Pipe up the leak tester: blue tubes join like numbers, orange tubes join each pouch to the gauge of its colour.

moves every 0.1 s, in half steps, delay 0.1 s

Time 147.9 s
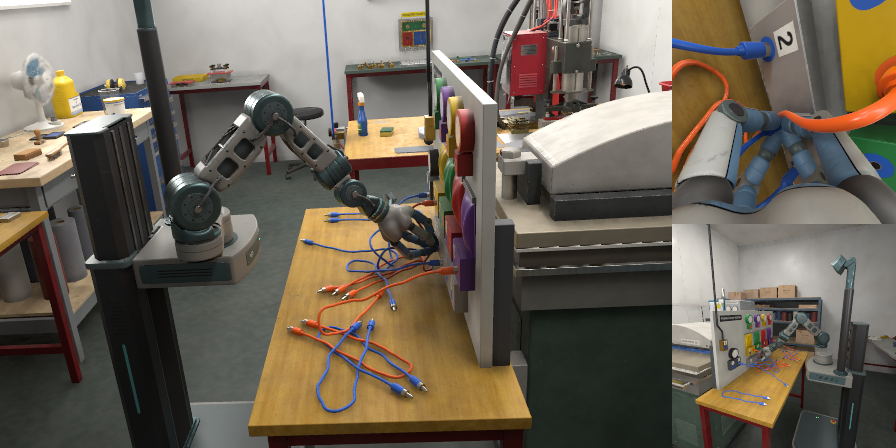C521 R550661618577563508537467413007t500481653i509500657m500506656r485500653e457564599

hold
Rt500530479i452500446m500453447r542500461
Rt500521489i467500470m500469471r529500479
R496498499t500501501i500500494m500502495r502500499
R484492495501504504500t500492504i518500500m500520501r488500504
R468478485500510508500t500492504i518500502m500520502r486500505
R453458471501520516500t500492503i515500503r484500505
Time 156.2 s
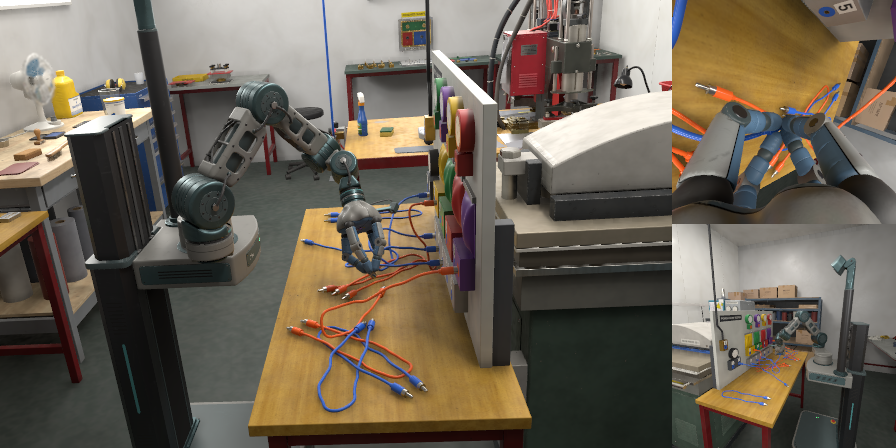C521 R507652579520573434447452430004t500483654i509500659m500506659r484500654e453560607

R440434550492458502500e419440483
R448438562493456504500e437444478
R459448576493454504500e451460478
R471458589493452504500
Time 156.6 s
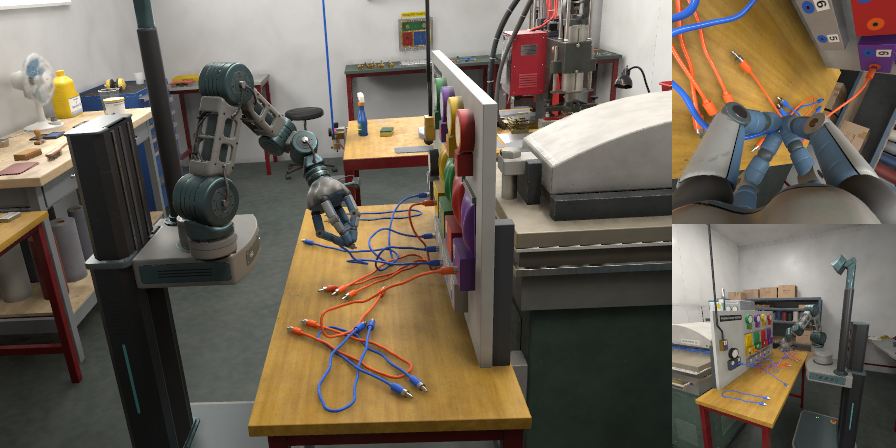C521 R495638591539571441472448419004t500483654i509500659m500506659r484500654e434547603

R482466598495452504500
R495476604495456504500
R506484605497458503500
R514490607497460503500t500532476i446500438m500446436r545500458
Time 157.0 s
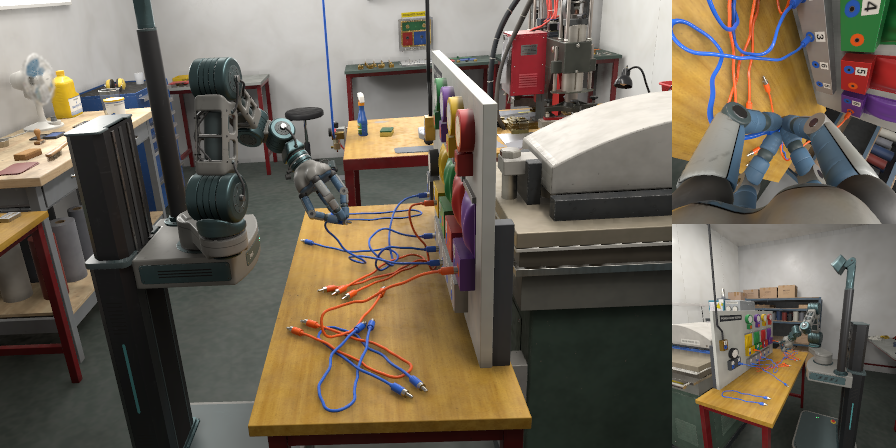C521 R493632612556569454501444417004t500483654i509500659m500506659r484500654e429544601

R522496604496460501500t500528480i449500447m500449446r540500465e534496534
R529498600494462500500t500524484i453500456m500453455r535500472
R541500598492462500500t500523486i454500458m500454457r534500474
R554502586487462500500t500525484i452500454m500452453r536500471e534506554
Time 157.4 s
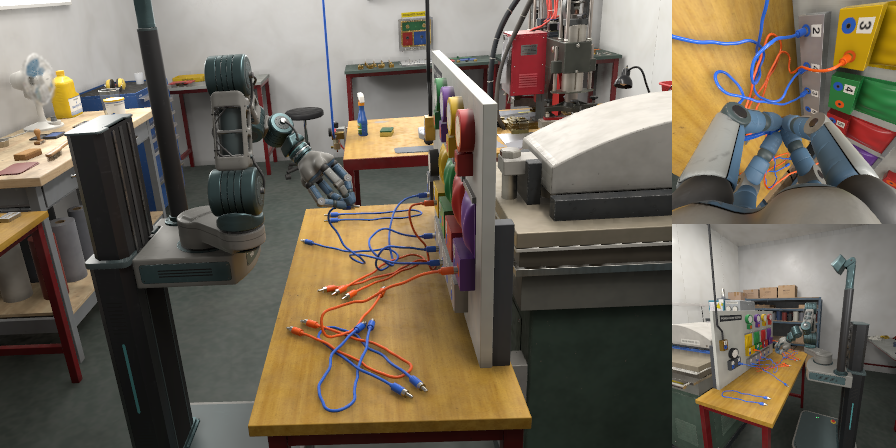C521 R498631634566568469525441423004t500483654i509500659m500506659r484500654e435543608

R573506567481466500500t500528480i449500447m500448445r540500465
R591510545476472503500t500532476i446500439m500446437r544500458
R600512517476482505500t500533475i445500436m500445434r545500456
R604514499480488504500
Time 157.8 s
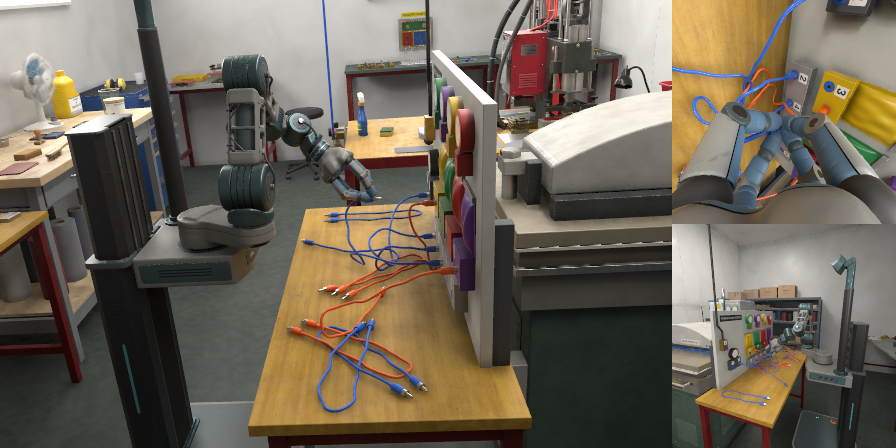C521 R514632647571566474541432440004t500483654i509500659m500506659r484500654e443545621

R607514494484492503500
R601512494488494502500
R586510492494496500500
R569508493497496499500
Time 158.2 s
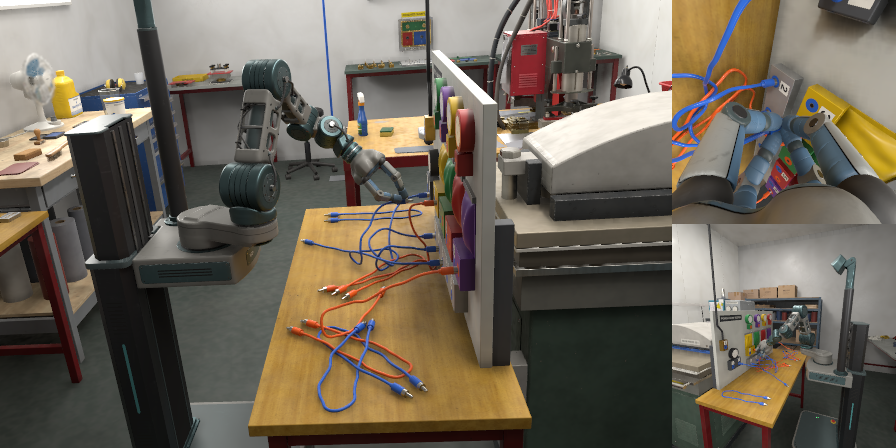C521 R536635646570564470546427450004t500483654i509500659m500506659r484500654e454549629

R550504493
R532502494500500500500
Rt500532476i446500437m500446436r544500457
R504500499t500528480i449500447m500449446r540500465
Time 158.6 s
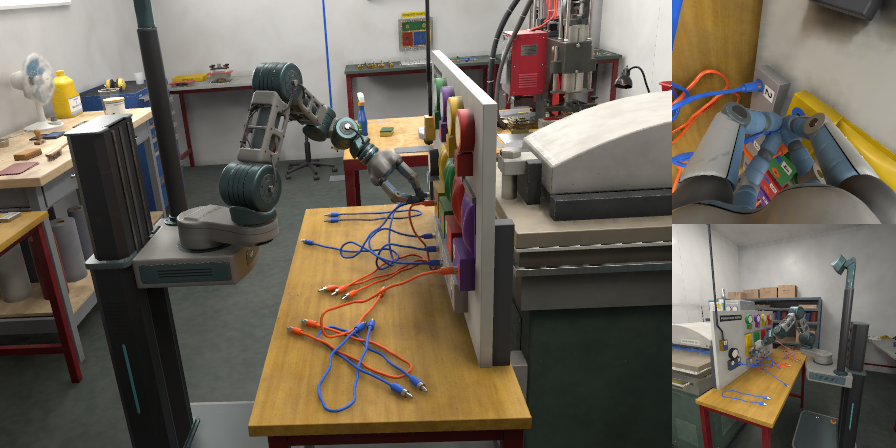C521 R545636645571564470547426451004t500483654i509500659m500506659r484500654e460552631

Rt500524485i454500457m500453456r535500473
Ri454500458m500454457r534500474
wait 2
R502498499501504504500
R502498499502506508500
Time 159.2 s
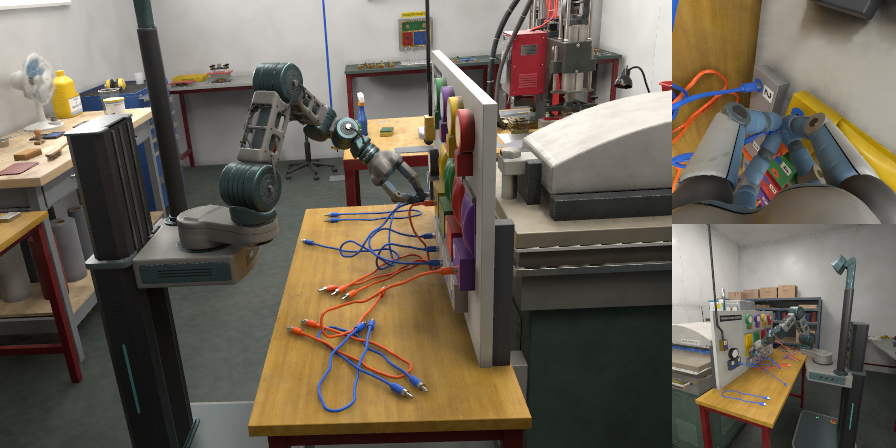C521 R545636645571564470547426451004t500483654i509500659m500506659r484500654e460552631

R503498501500506508500
R503498501500506506500
hold
hold
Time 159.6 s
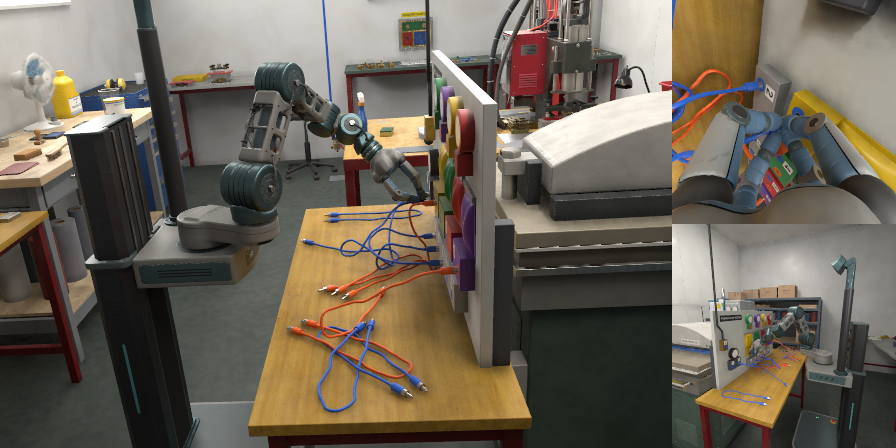C521 R546636645566568468548429449004t500483654i509500659m500506659r484500654e462552632

hold
R502498499
R506496500
R511496501
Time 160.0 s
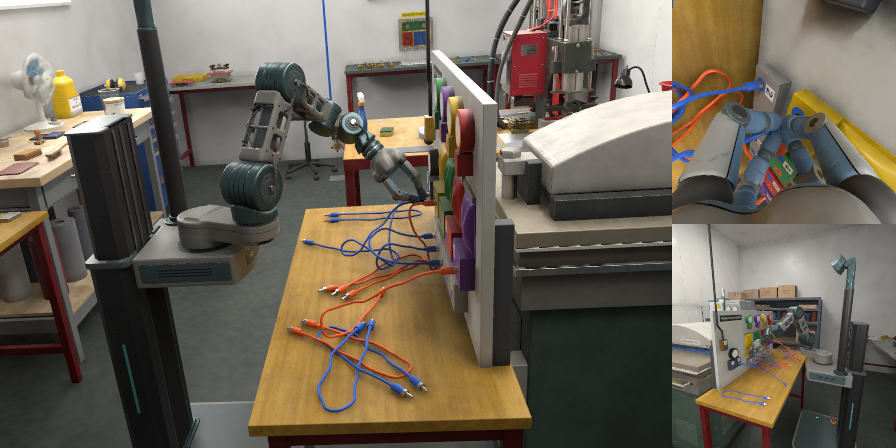C521 R546636645566568467548429449004t500483654i509500659m500506659r484500654e462552632

R511498501
R510500499
R510500499
R511498501
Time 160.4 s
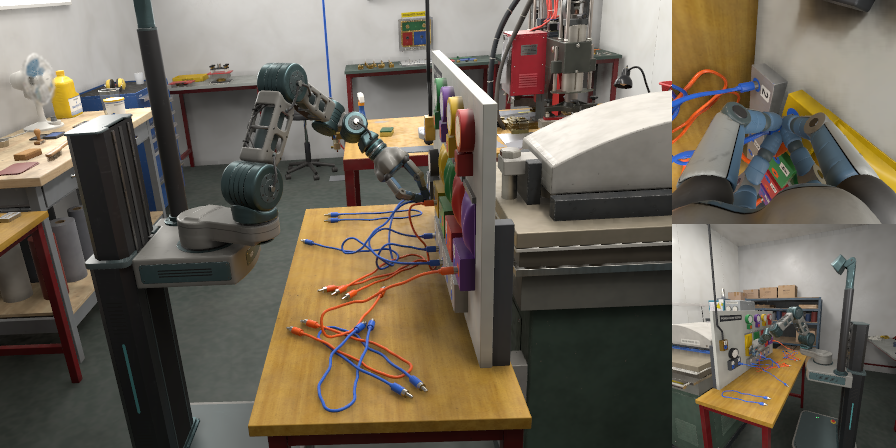C521 R548635645566568467548429448004t500483654i509500659m500506659r484500654e463553632

R511498501
R513498500500500500500t500527482i450500450m500450449r538500468
R515498500t500530479i447500443m500447442r542500462
R516500499t500533474i445500435m500445433r545500455
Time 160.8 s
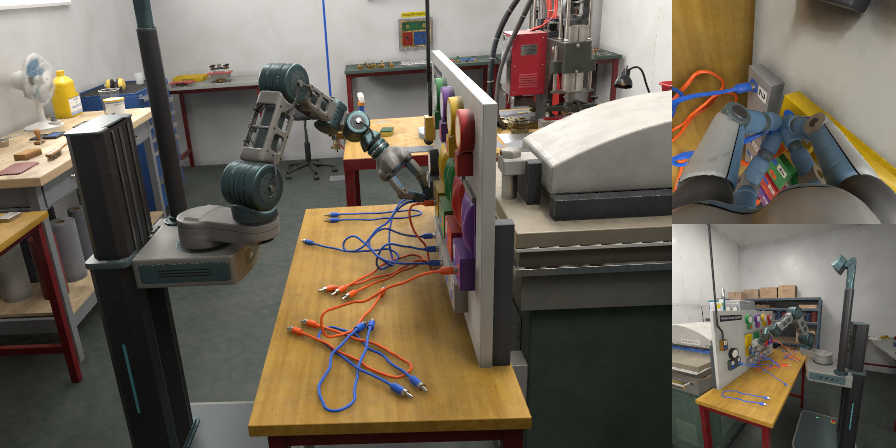C521 R550635645565568467548429449004t500483654i509500659m500506659r484500654e464553632

R515500500t500533475m500445434
R516502499
Rr545500456
hold
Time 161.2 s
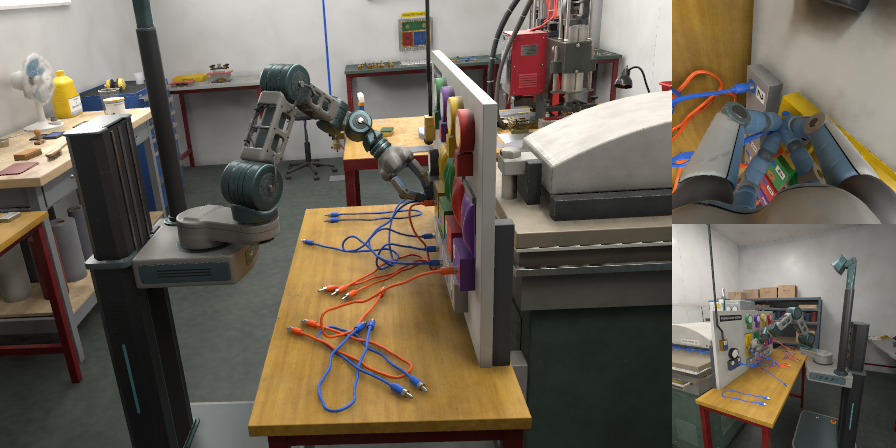C521 R551635645565569467549429449003t500483654i509500659m500505659r484500654e465553633

hold
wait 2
R506500498
R500502500i446500436m500446435
R497502499501498496500t500525484i456500457m500457457r536500471
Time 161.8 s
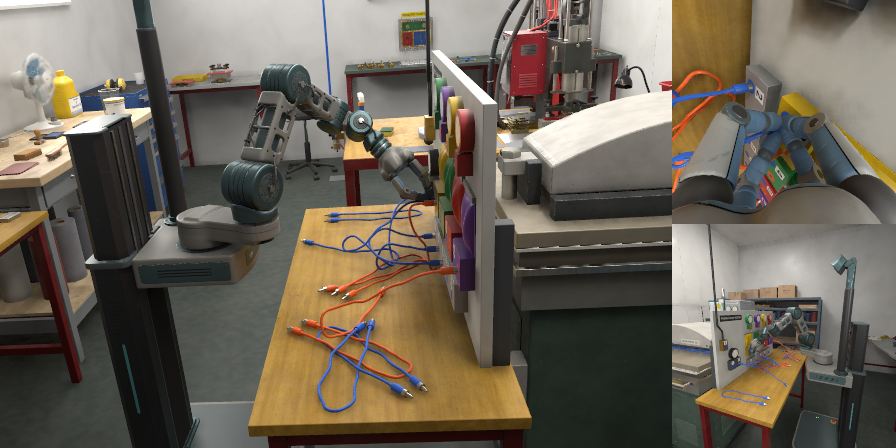C521 R551635645565569467549429449003t500483654i509500659m500505659r484500654e465553633

R497502499500496494500t500507497i487500486m500489486r513500493
R496502499500494494500t500493503i513500498m500517498r493500503
R496504499500494492500t500490504i516500499m500520500r489500504
R495506497499494490500t500489504m500518502r488500504
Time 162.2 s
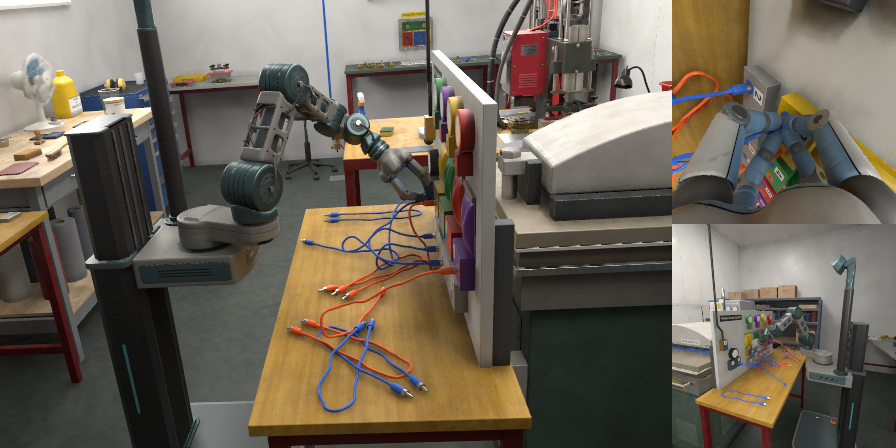C521 R551635646569565470547427450011t500481655i514500656m500511655r482500655e463553632

R493508498498494488500t500491502r488500503
R496504499498494488500t500497501i507500502m500507501r494500502
R496502499500494492500t500501500i506500501r499500500
R497502499500496494500t500503499i505500501m500505500r503500499
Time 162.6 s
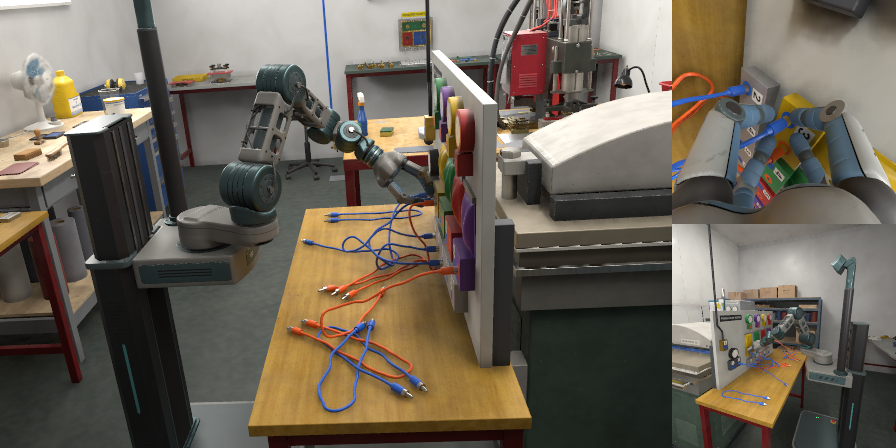C521 R550636645575560472543423452034t500471658i524500657m500524657r471500658e462553632

Rm500503500
R500502500499498498500
Rm500500501
Rt500504500i496500500m500496500r505500500
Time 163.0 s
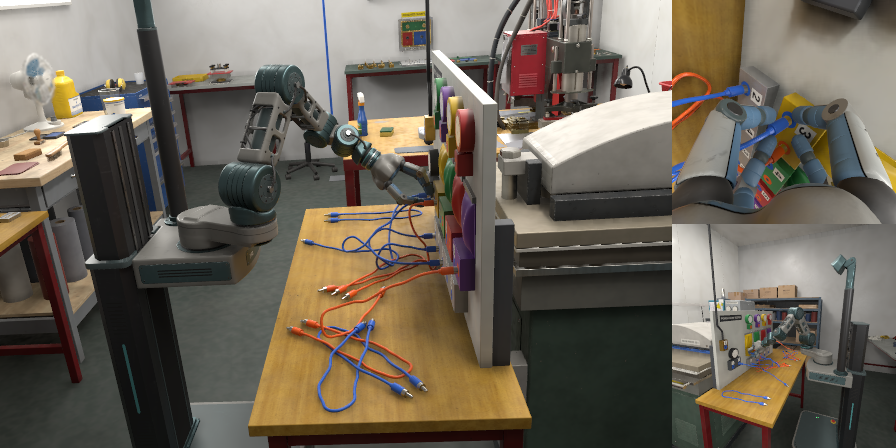C521 R549636645577557474542422453035t500474657i527500657m500527657r473500657e461554632

hold
Rt500504500i495500500m500495500
Rt500505500i495500500m500495500r501500500
Rt500499500i495500500
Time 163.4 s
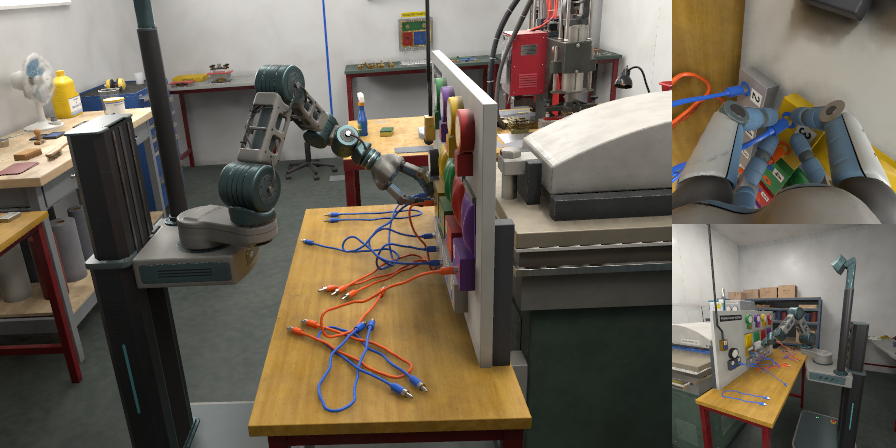C521 R549636645578557474542422454028t500477657i524500657m500524657r477500658e461554632

Rt500499500i495500500m500495500
Ri495500500m500495500
Ri495500500m500495500
Ri495500500m500495500
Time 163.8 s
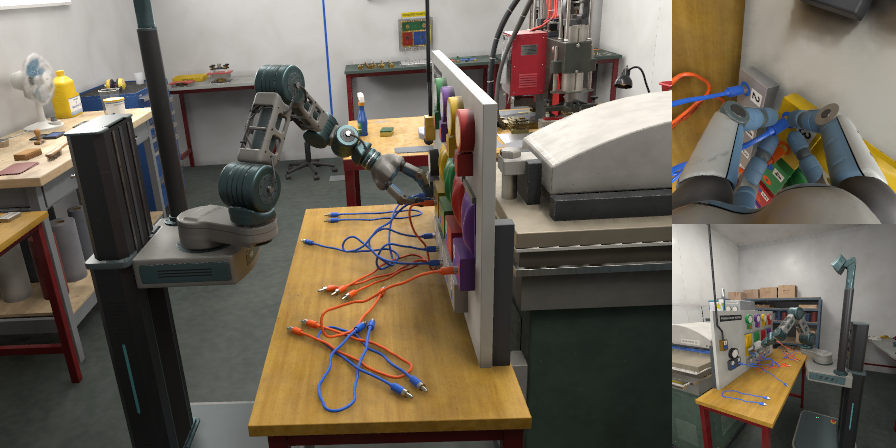C521 R549636645578557474542422454023t500477658i518500658m500519657r476500658e461554632

Ri495500500m500495500
Ri495500500m500495500
Ri495500500m500495500
Ri495500500m500495500
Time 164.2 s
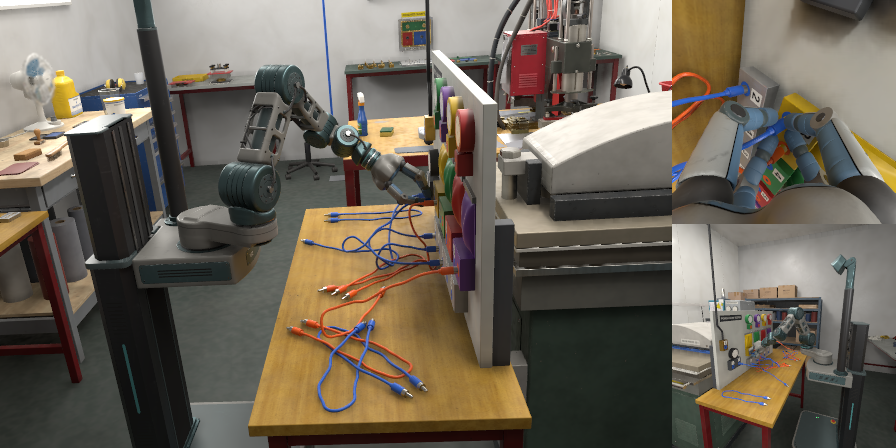C521 R549636645578557474542422454018t500477658i513500658m500513658r476500658e461554632

Ri494500500m500494500
Rt500501500i498500499m500497499r502500500
Rt500513494i479500487m500480487r521500490
Rt500522487i467500474m500467474r534500479
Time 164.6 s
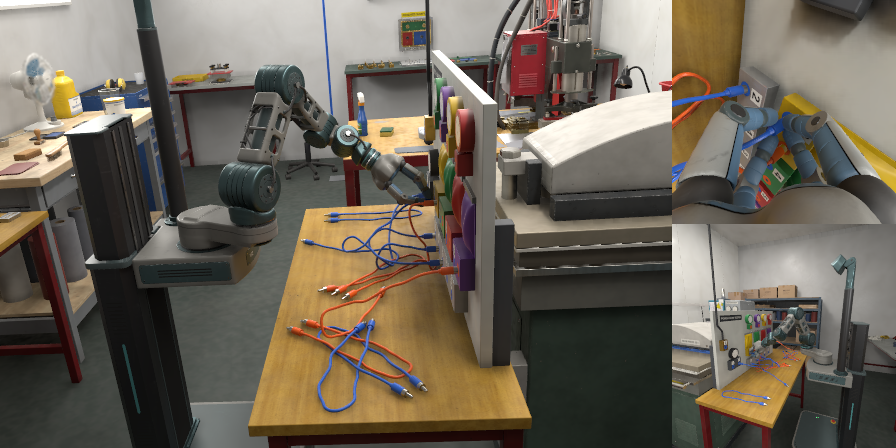C521 R549636645578557474542422454015t500477658i511500659m500511659r476500658e461554632

Rt500522487i467500474m500467474r533500479
Rt500523486i463500469m500464470r536500475
Rt500526483i459500463m500460463r541500469
hold
